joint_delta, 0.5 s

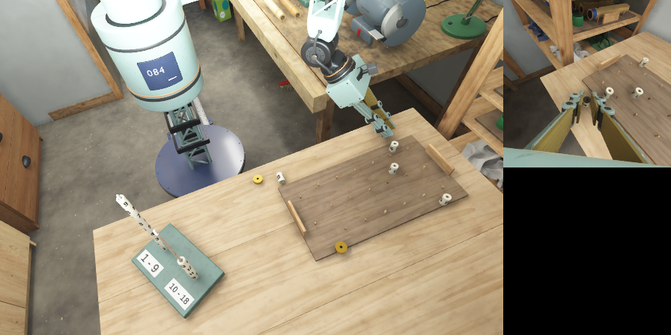R joints -46 63 123 0 -48 0, 602 593 39, 47 48 -74, 72 -70 0, 18. Torso joints 240. Camera 1100 46 805, -57 12 -81, 36 93 -12

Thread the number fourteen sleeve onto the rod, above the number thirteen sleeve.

R512433538504529505483
